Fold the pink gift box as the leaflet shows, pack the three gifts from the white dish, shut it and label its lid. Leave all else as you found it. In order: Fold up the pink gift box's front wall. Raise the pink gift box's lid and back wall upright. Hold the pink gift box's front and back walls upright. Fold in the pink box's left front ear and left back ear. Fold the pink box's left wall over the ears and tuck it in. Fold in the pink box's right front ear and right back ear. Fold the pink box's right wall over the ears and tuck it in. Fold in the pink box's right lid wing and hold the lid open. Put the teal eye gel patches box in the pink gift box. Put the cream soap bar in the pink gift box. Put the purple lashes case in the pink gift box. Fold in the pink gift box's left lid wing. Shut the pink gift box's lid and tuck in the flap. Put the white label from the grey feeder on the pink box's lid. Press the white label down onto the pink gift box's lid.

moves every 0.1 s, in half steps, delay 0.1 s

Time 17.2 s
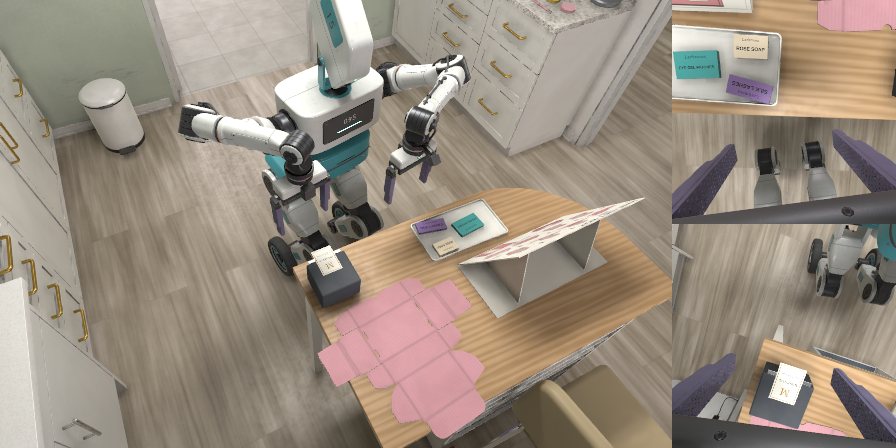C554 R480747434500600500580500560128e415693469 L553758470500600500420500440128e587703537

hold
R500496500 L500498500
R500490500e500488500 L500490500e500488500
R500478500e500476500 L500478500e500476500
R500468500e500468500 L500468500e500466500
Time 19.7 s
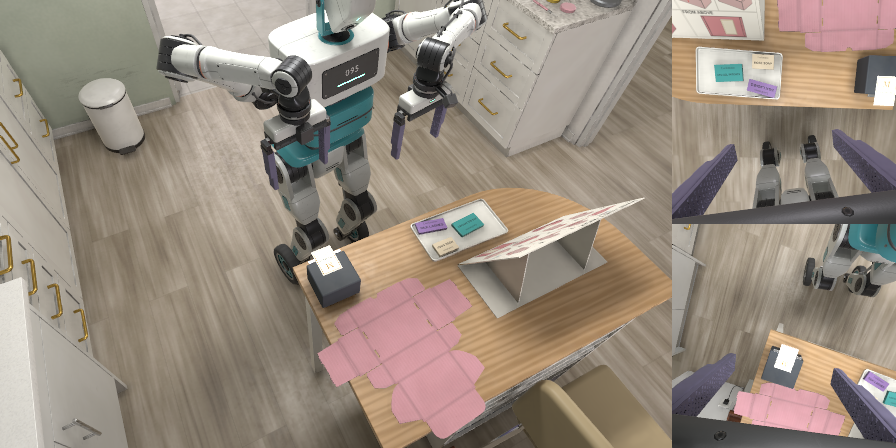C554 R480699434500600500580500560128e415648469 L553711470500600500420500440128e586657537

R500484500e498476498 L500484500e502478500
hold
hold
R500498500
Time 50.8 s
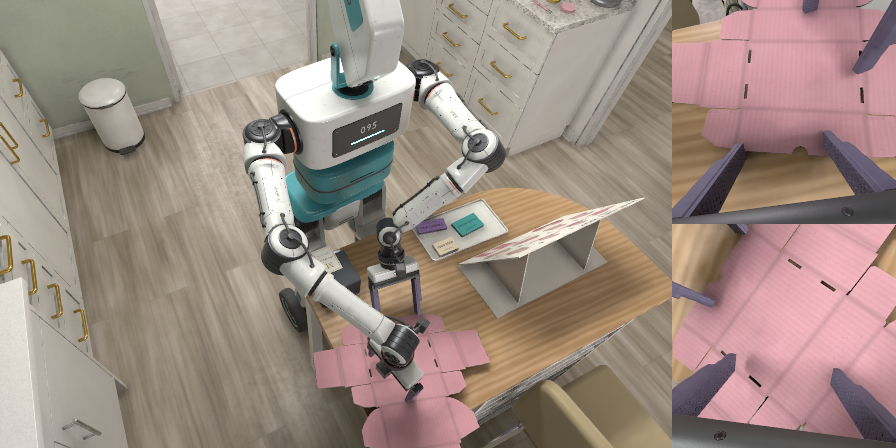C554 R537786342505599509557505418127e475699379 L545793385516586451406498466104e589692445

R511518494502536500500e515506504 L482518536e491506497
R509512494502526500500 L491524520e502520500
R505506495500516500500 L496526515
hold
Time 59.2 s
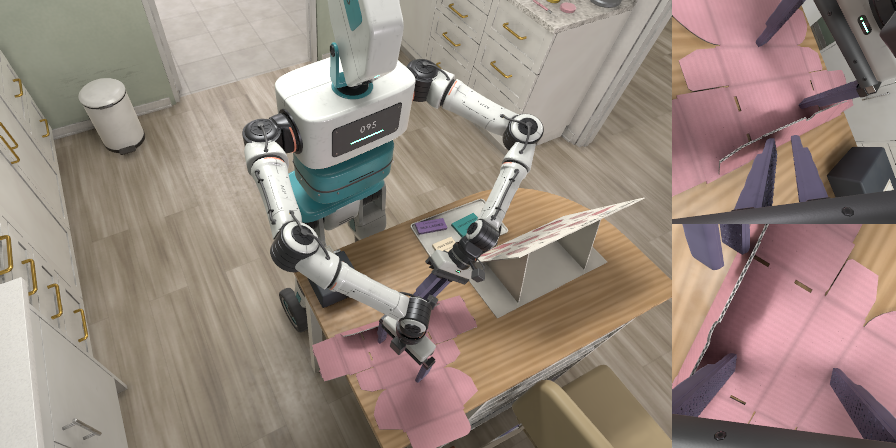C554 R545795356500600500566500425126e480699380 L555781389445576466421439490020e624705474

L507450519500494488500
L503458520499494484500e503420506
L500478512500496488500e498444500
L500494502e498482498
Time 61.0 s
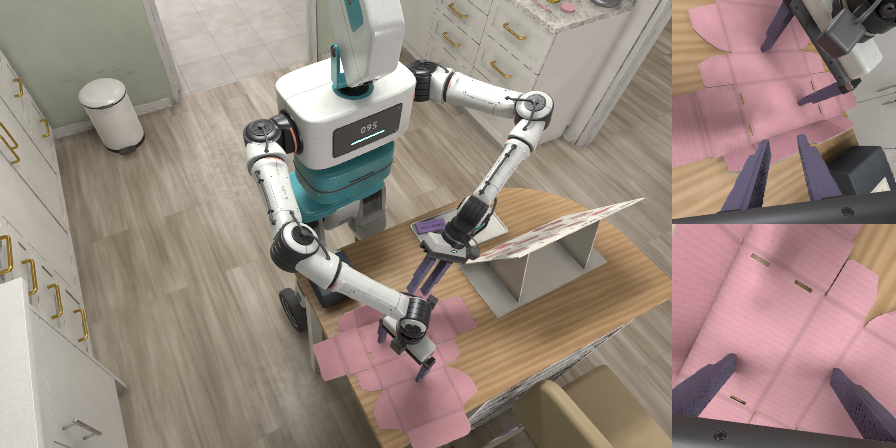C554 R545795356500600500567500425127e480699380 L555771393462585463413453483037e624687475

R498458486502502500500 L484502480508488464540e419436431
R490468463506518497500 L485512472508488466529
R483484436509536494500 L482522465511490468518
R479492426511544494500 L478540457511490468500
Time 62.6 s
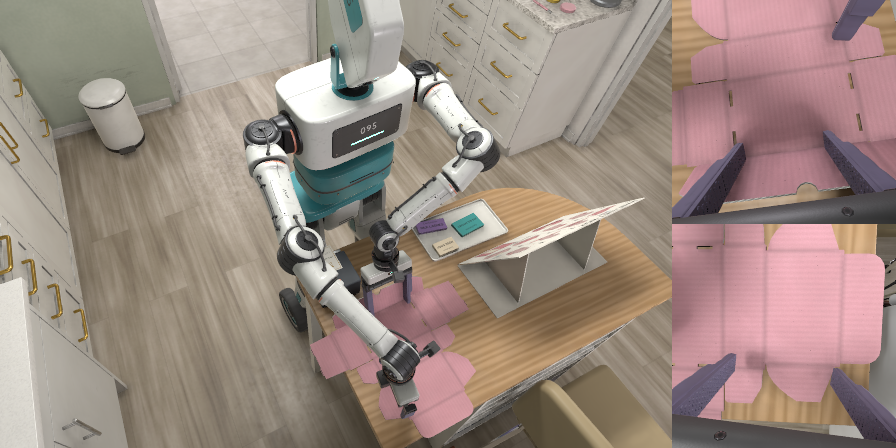C554 R539789336508599510533507406127e483704381 L539793392514596474411500454104e585689444

L487500520500490500500
L491500510
L498500500500500500500
L512500478489506494500
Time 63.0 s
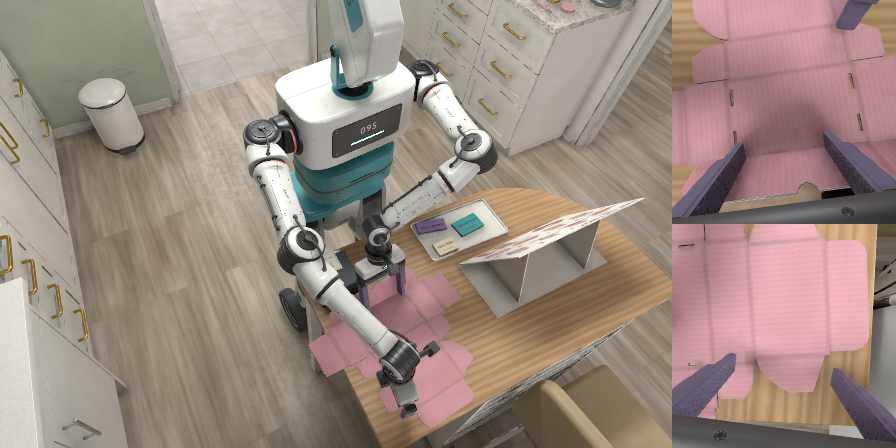C554 R539789336508599510533507406127e483704381 L537793396515596475414500448104e584691444

L527498455478510488500e504506501
L528500453475512486500e511522502
L524508459478510490500e508532501
L514516475487504494500e504534501
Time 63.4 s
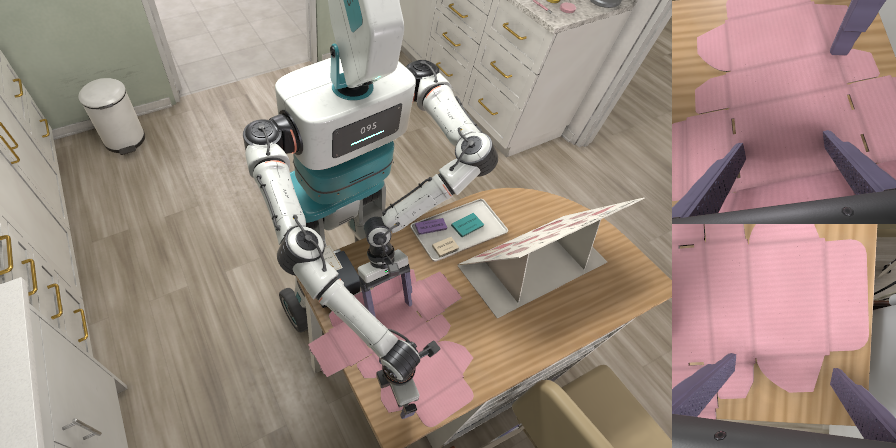C554 R539789336507599509533506406127e483703381 L542793387521589460411500455104e585693444

R500502500 L505524493e500532500
L504532499e502530502
L504538499
L504540499
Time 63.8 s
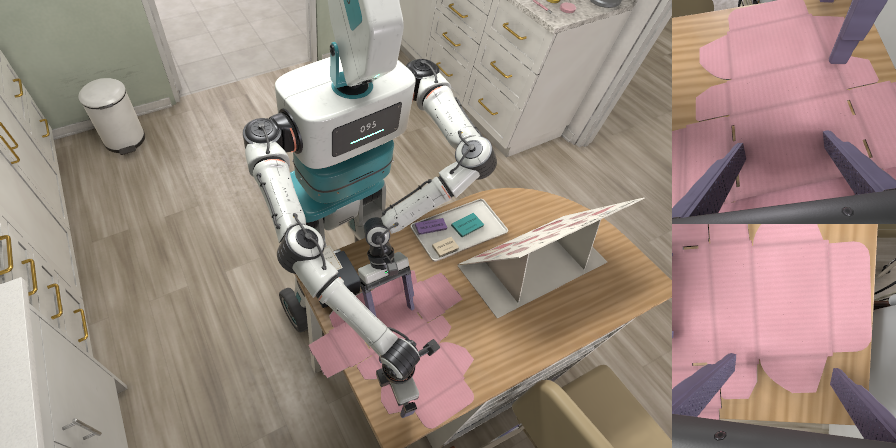C554 R539789337508599509533506406127e483703381 L542793386522586455410500456104e586697444

hold
hold
hold
hold
R503506491
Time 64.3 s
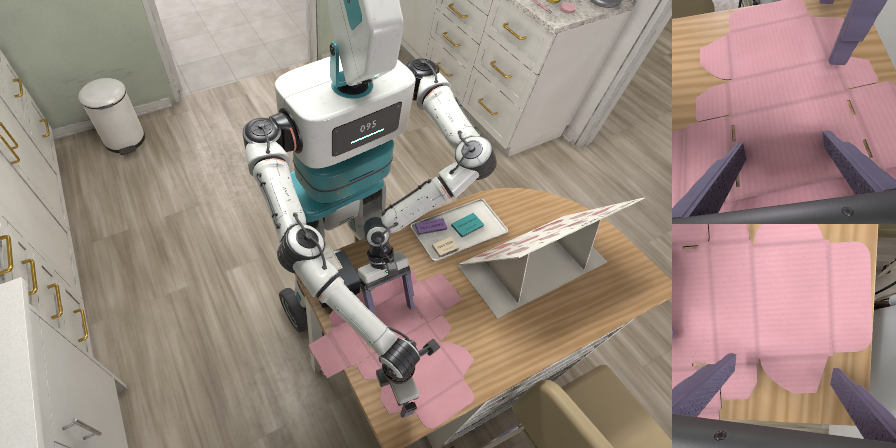C554 R539789337508599509533506406127e483704381 L542793386522586455410500456104e586698444

hold
R503508493
hold
hold
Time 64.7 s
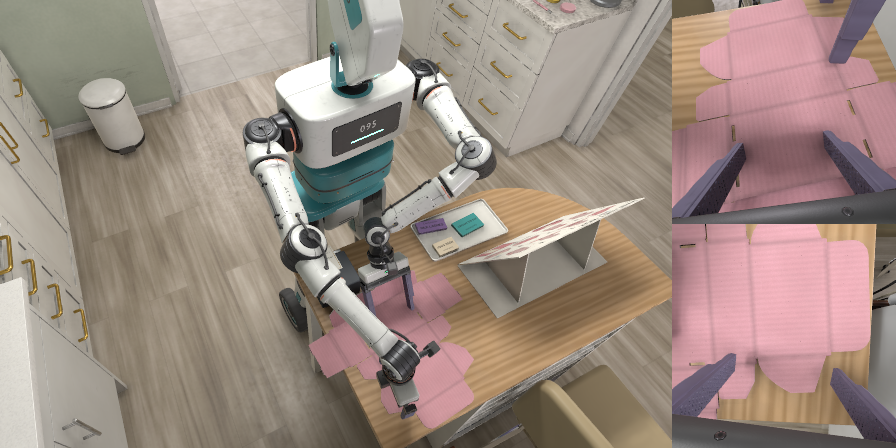C554 R539789336508599509533506406127e484704382 L542793386522586455410500456104e586698444

hold
R499520496494496513500
R499536496490492522500
R502534500493494517500
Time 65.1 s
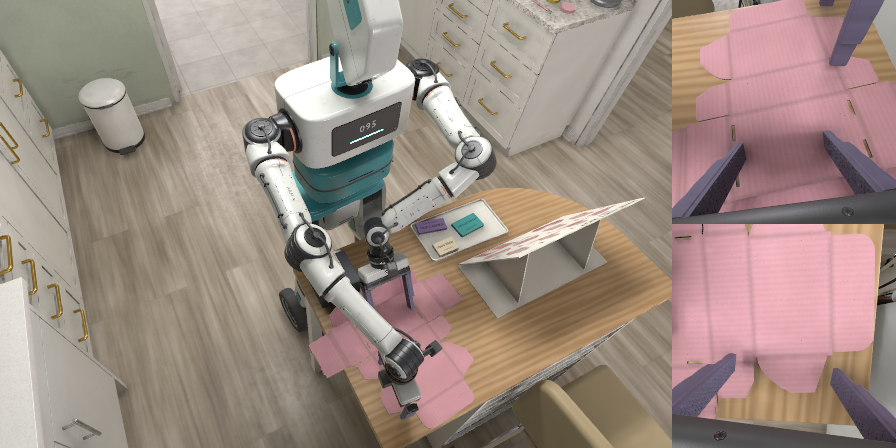C554 R539792336501600506535505406127e487705383 L542793386522586455410500456104e586698444

R500522500
R498512511
R497508519502500498500
R497502517509502484500
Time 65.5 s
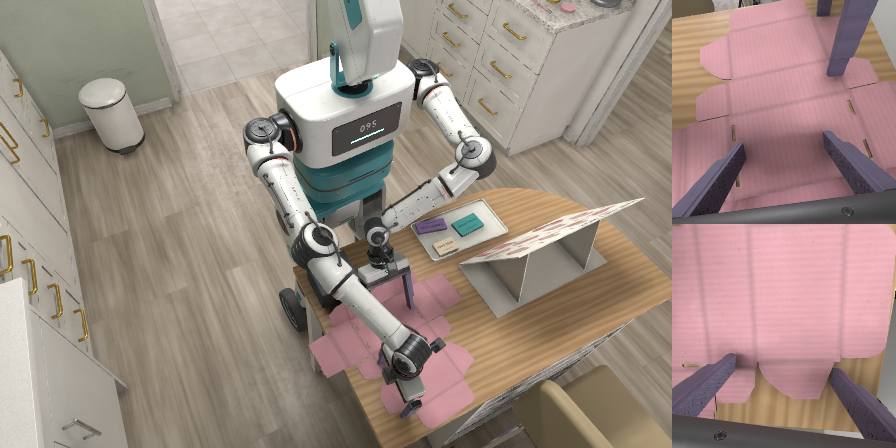C554 R539795338497600503536504407128e490707385 L542793386522586455410500456104e586698444

R500496512519506468500
R505494515524514453500
R511494516523526445500
R520492513514544461500
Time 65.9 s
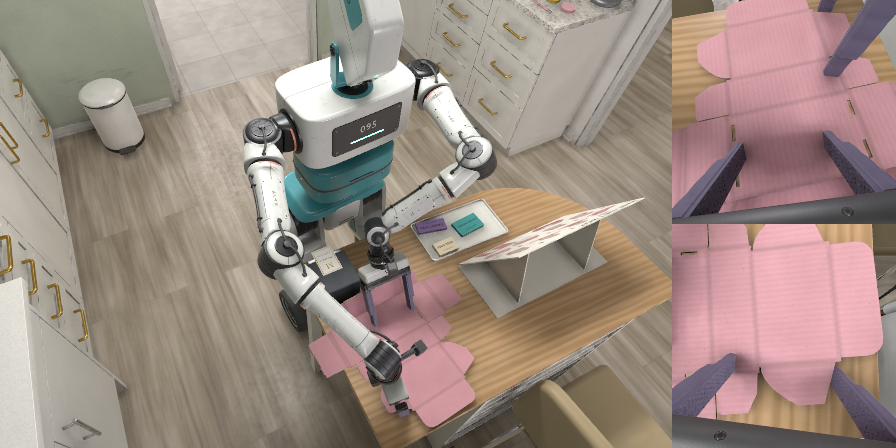C554 R540793339526596511528503404128e472705379 L542793386522586455410500456104e586697444

R524494508508550488500
R509494507508522525500 L504540499
R488494510510486549500
R476482512516460536500
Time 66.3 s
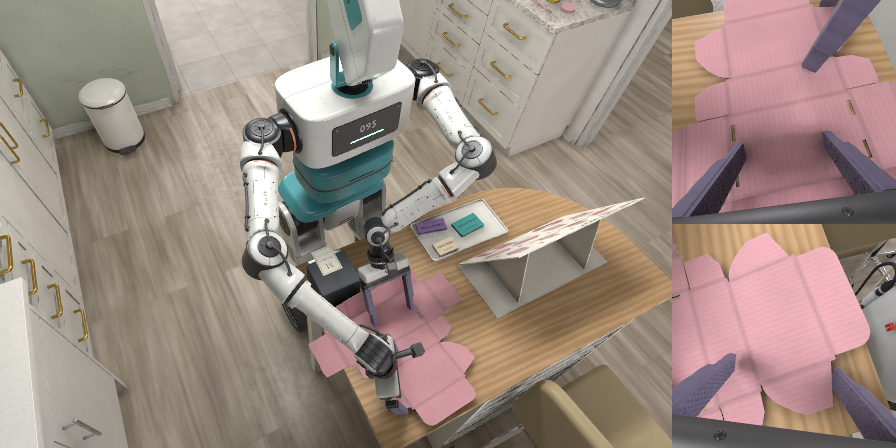C554 R543790339527596508507506400128e464704377 L542793386522586454410500456104e586697444

R468474514524448510500
R467474520526452487500
R469478534527466469500
R471486545524478459500
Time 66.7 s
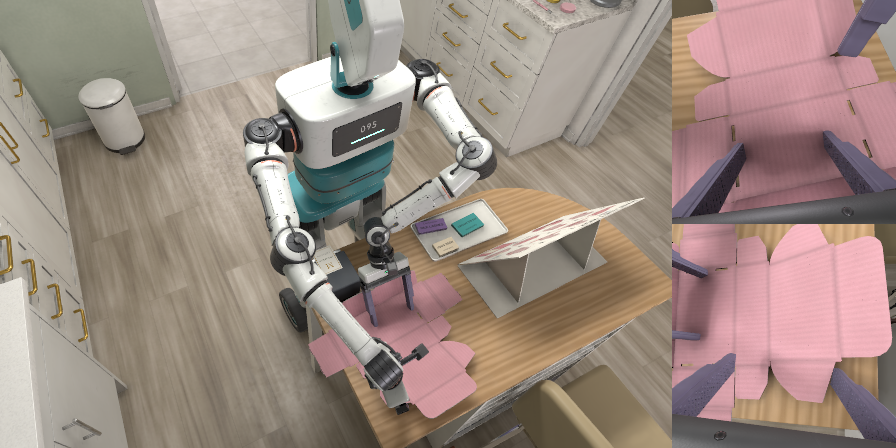C554 R537782340521594526538516409128e479704380 L542793386522586455410500456104e586697444

R478498552515488459500
R485504555509494460500e376516499
R490498559507494460500e390516509
R492496558508494466500
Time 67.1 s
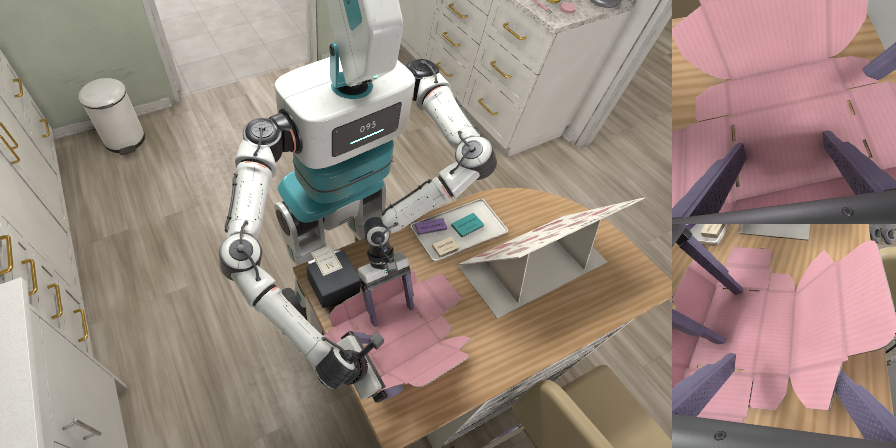C554 R532779349549581532548506412128e451706377 L542793386522586454410500456104e586698444

R496522545507498481500
R501552530505500495500
R502562522503500506500
R501556516501498508500
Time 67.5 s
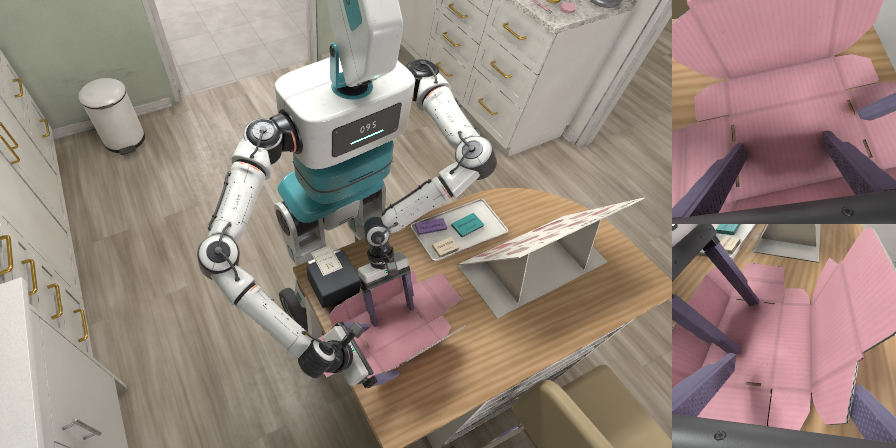C554 R531785358558574535549503413128e438711380 L542793386522586454410500456104e586698444

R500546510
R497536507
R496520511
R492508514
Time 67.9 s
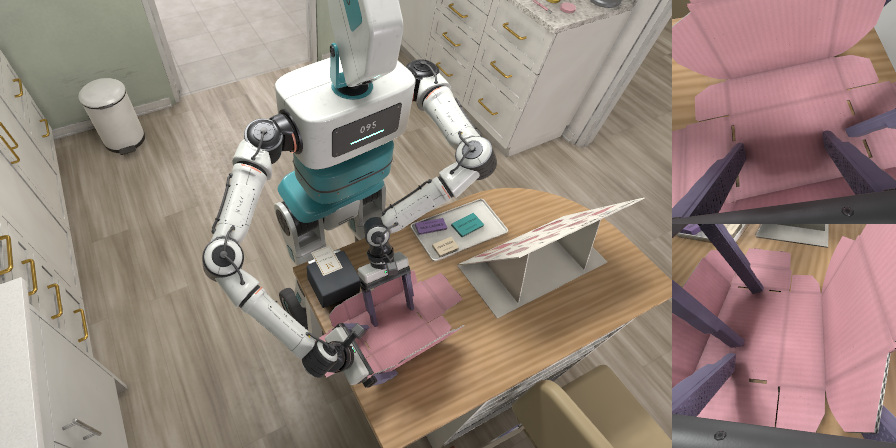C554 R531793361556575535549504413128e440714381 L542793386522586454410500456104e586698444

R493500509502500500500
R495492507506500497500
R493484509509498494500
R490480512509498494500
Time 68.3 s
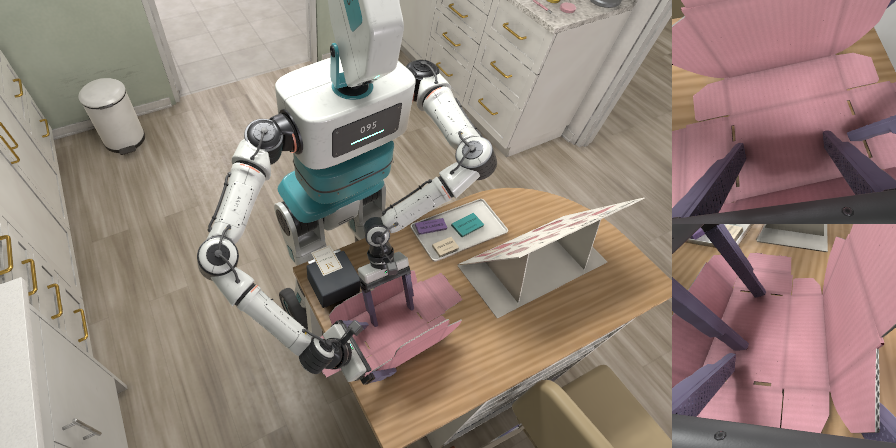C554 R531791362558573535548503412128e437714381 L542793386522586455410500456104e586698444

R487476516510498498500
R484474523509498503500
R479474532511498506500
R472478539515498508500
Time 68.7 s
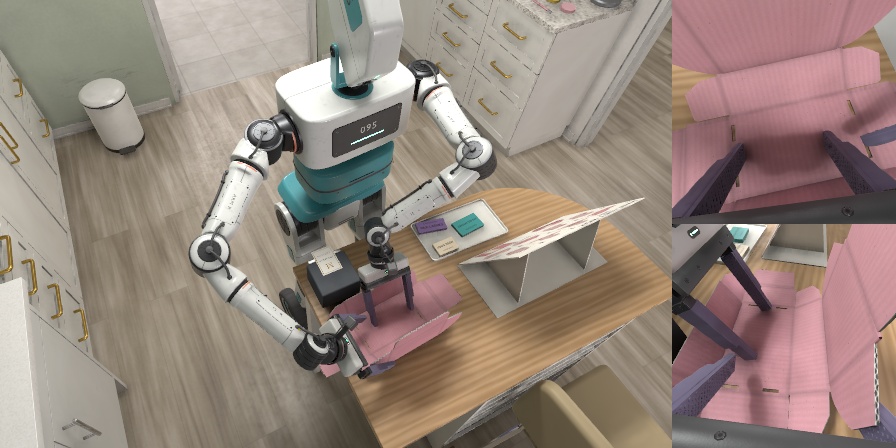C554 R529783365560571537548505413128e433712382 L542793386522586455410500456104e586698444

R464488551516494509500e475482506
R457498558516492509500e471484509
R459502558
R468504548502498502500
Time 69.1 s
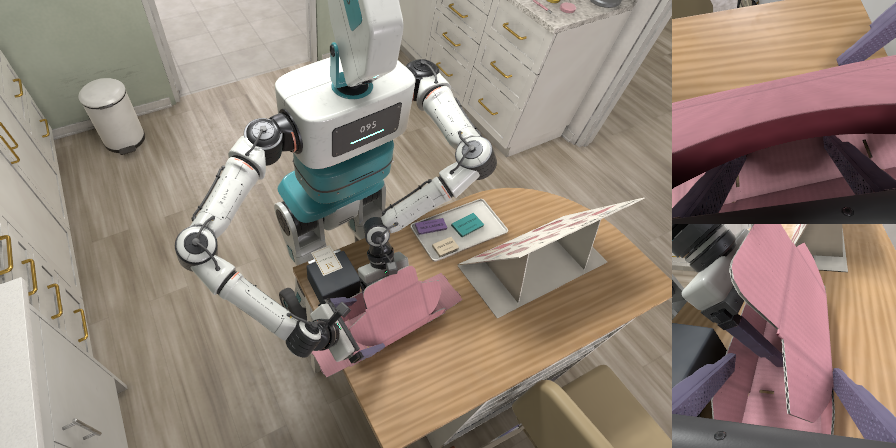C554 R522779375556570545551514415128e426708384 L542793386522586454410500456104e586698444

R481514530489498494500
R494524511480498487500
R507532491484498489500
R514538477493498495500
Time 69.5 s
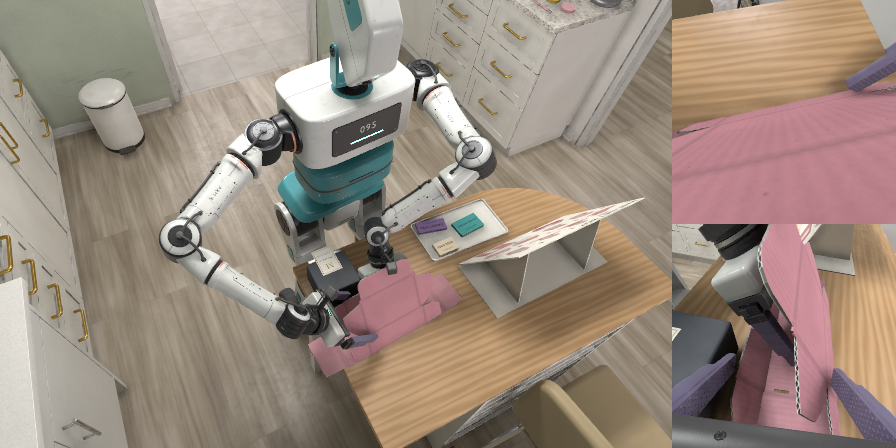C554 R519782380561570536551500414128e417707388 L542793386522586454410500456104e586698444

R519544470
R521546466503500504500
R518540473
R511530480
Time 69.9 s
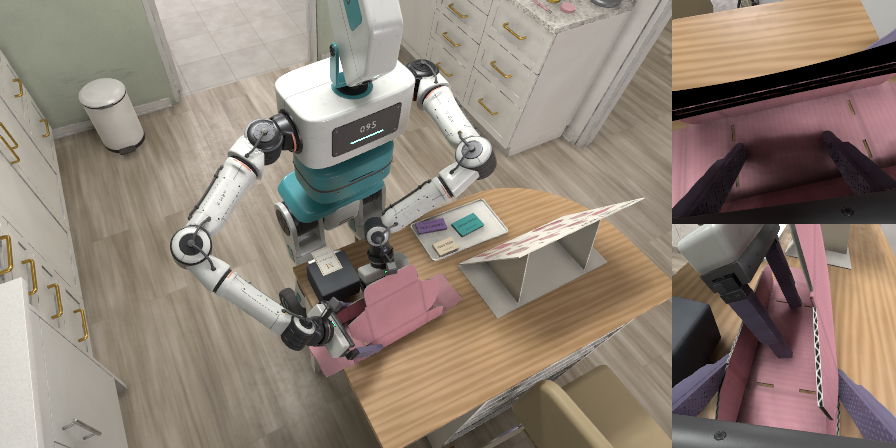C554 R523789375561570536552499415128e422711386 L542793386522586454410500456104e586698444

R506520487
R503512491500500502486
hold
hold
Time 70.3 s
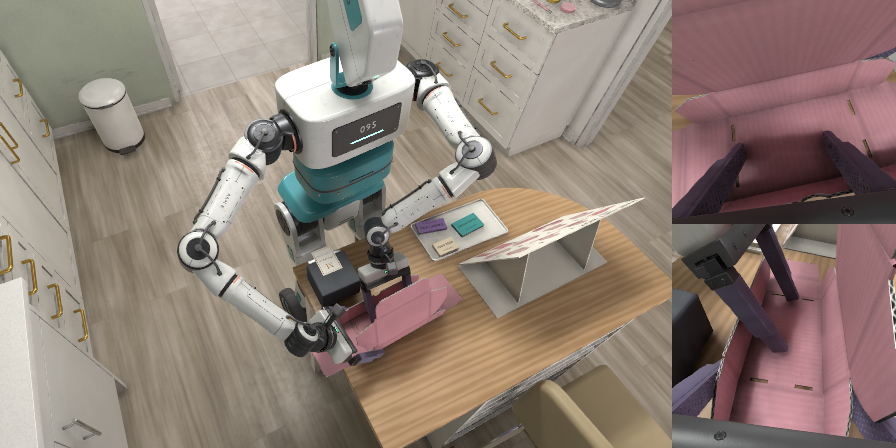C554 R524792374560571537552500415128e426714385 L542793386522586454410500456104e586698444

hold
hold
hold
hold
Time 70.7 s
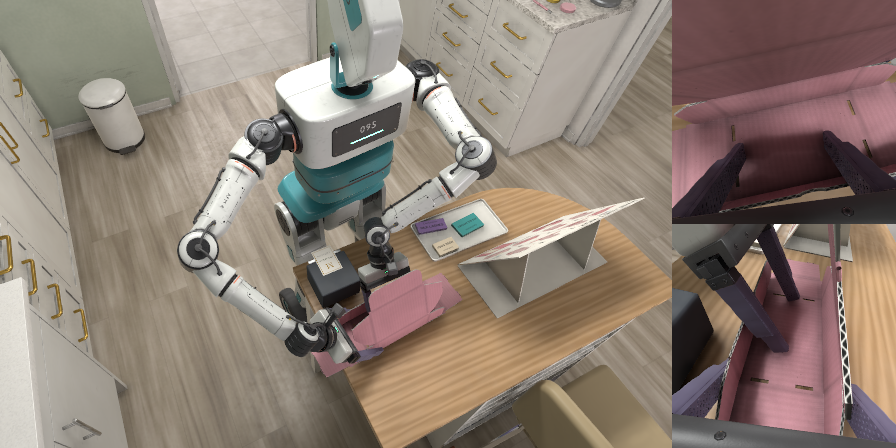C554 R523792374560571537552500415116e426713385 L542793386522586455410500456104e586698444

hold
L502512500504494501500
L498484500505488503481
R495504505500496500500e500502500 L488446500501484508500e498466498
R489502518500492500500e498496500 L479416493498484513460
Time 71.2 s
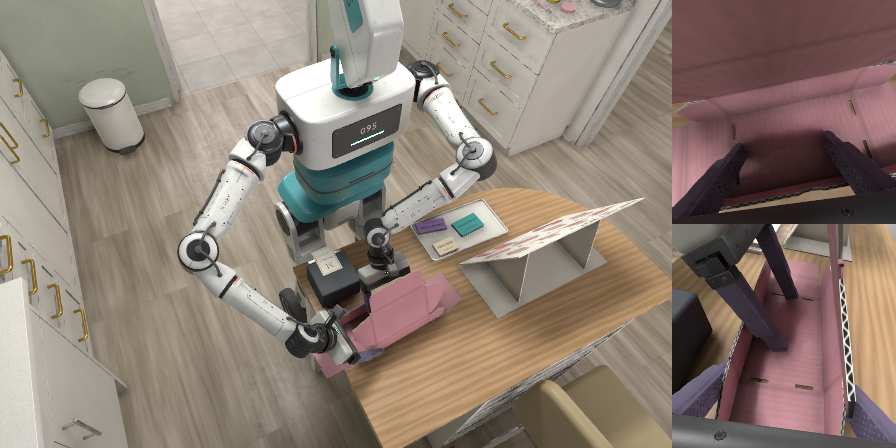C554 R524793373560571537552500415116e426714385 L542792386523588457412500453104e586697444

R491502516500494500500 L488418464497496517460
L503434433495506521460
L517452420495508519463
L523468423494508513460
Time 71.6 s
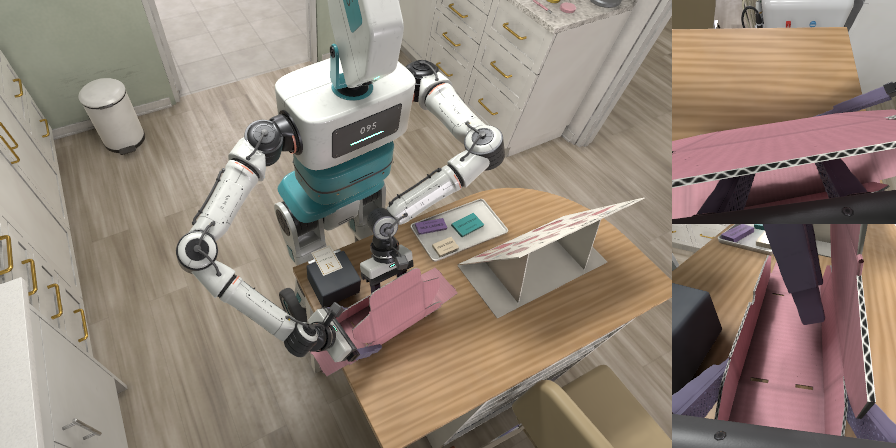C554 R522793376559571540556500417116e425713385 L540775378513589456415488449064e590689446

L527482434495504507500
L526496451496502503500e500504500
R499504506498496498496 L515498471
L507498493498498500505
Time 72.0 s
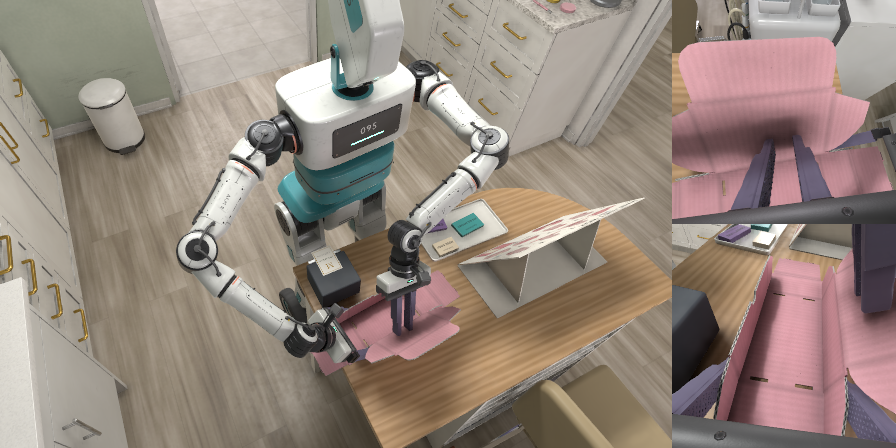C554 R522793375559570539554501416117e425713385 L545770364506589454414481453024e592691447

L499500520502484510500
L499500543508468521513
L499502565513454530500
R500502500 L495502576516446534507e541500524
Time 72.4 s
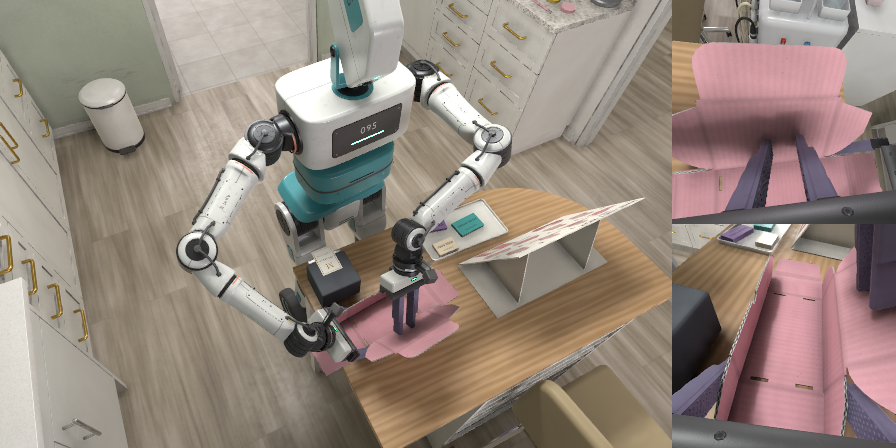C554 R522793376559570540556500417117e425713385 L545769368504590456422475442037e595690448

L493500580518444535500e543500527
R500502500500500500500 L495498580519444537514e548506532
L505498578519442537500
L516500572517442538524
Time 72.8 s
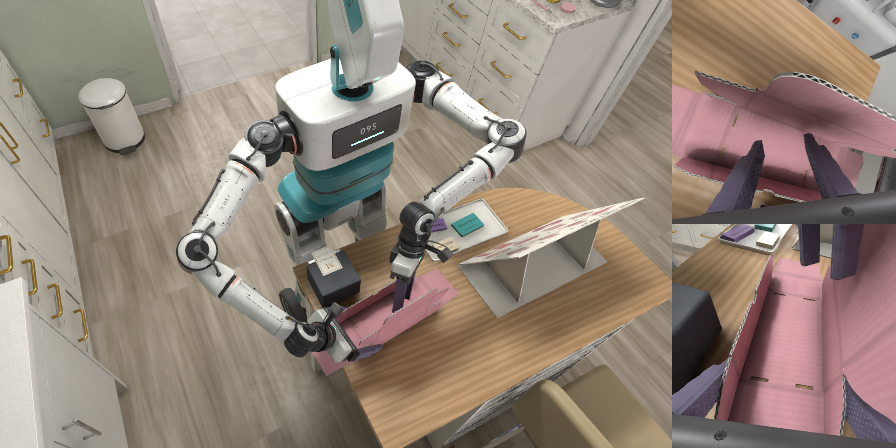C554 R522793376559570540556500417116e425713385 L544769385494594467461468414058e605691454

L533502565517444538500
L549504559519444537528
L556504553519444537500
L557506551516444536524e560522589
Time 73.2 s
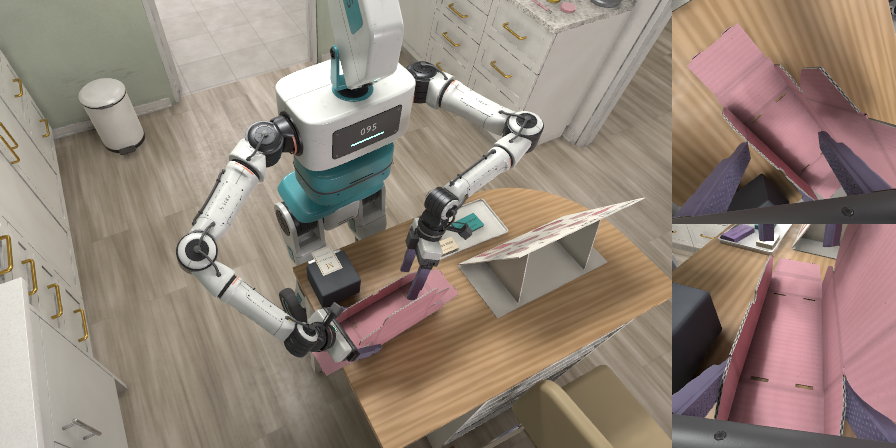C554 R522793376559570540556500417116e425714385 L552769399480594474511475404103e620696468

L561510546516448534500e552520593
L562516540515456530500e538522583
L555524523511474518500e524518559
L544526507508490509500
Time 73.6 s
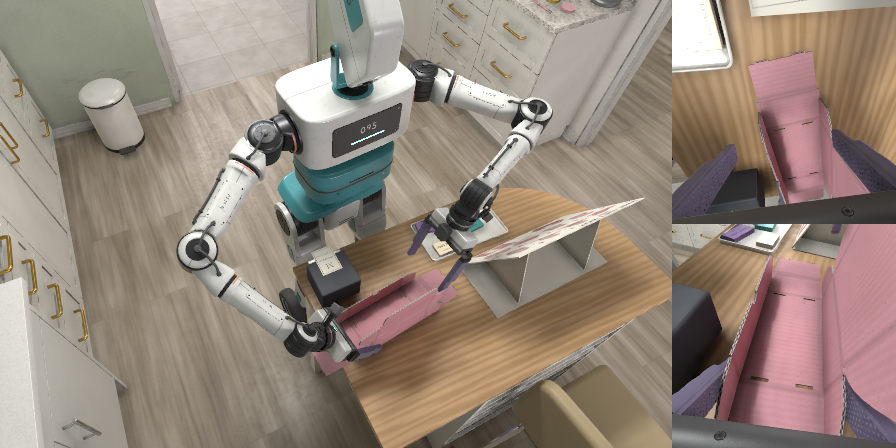C554 R522793376559570540556500417116e425713385 L565771410466590474552495415127e631701488

L524520500
L508508499
hold
hold
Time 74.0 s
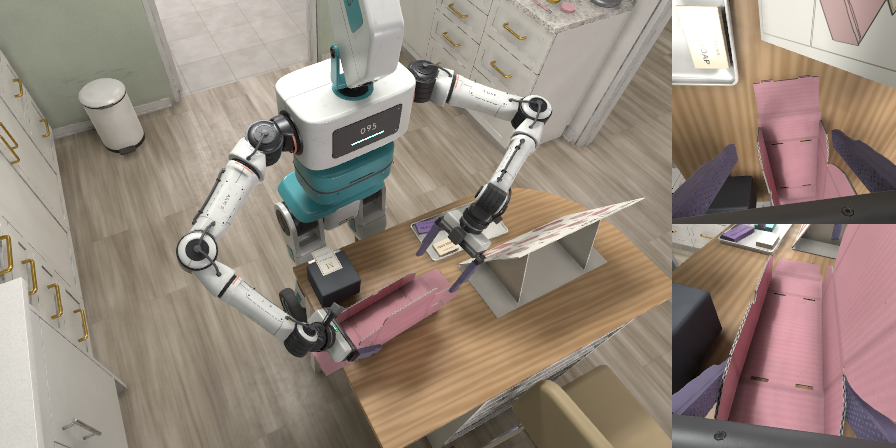C554 R522793376559570540556500417116e425713385 L571775410463590475556500417127e633703492

hold
hold
L500498500
L498498500
hold
